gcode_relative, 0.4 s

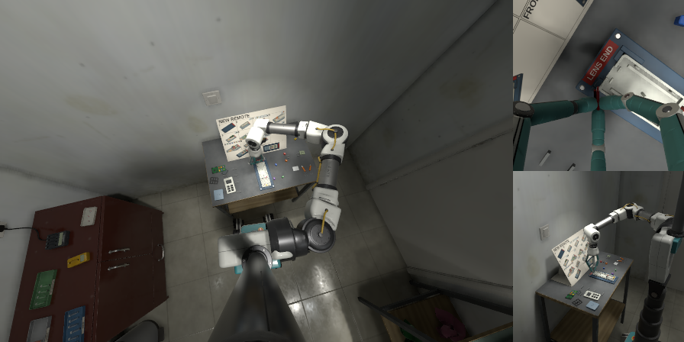R 498 -64 59, 0 0 -100, -98 -19 0, 2, tips 0 -7 199, 6 3 200, -7 4 200. Base. Camera 48 -14 1074, 36 -5 -93, -14 -99 0

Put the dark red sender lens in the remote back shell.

G91 G1 X2.4 Y-18.6 Z-10.9 A0.3 B0.0 C-23.0 S0.0
